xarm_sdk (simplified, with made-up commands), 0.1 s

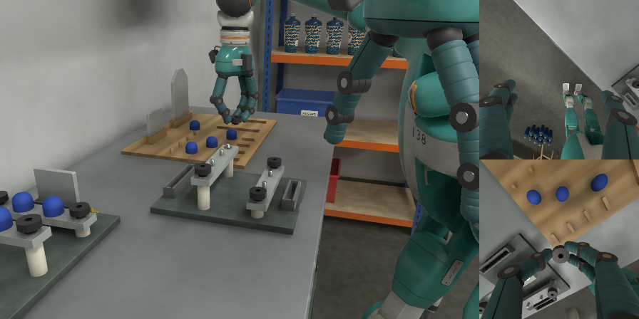R 395 -318 959, 0 -1 -100, -96 -28 0, 18, tips 0 -18 145, 12 16 146, -12 19 146. L 508 232 1076, 0 0 -100, 0 -100 0, 126, tips 0 75 145, 12 -74 147, -12 -74 147. Base. Camera 736 435 1180, -40 -84 -36, -91 42 2
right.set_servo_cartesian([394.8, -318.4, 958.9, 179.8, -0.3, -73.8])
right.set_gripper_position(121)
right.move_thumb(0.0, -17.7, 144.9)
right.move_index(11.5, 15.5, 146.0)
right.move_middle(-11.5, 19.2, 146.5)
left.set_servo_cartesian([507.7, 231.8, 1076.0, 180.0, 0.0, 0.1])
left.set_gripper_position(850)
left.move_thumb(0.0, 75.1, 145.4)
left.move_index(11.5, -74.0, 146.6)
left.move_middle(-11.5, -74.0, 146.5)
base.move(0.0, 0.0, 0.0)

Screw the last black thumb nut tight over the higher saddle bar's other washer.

right.set_servo_cartesian([414.9, -285.8, 959.9, 179.6, 0.2, -54.8])
right.set_gripper_position(20)
right.move_thumb(0.0, 0.3, 136.9)
right.move_index(11.5, 3.5, 141.0)
right.move_middle(-11.5, 0.2, 138.5)
left.set_servo_cartesian([507.6, 231.8, 1075.9, 179.9, 0.0, 0.1])
base.move(0.1, -0.1, 0.0)
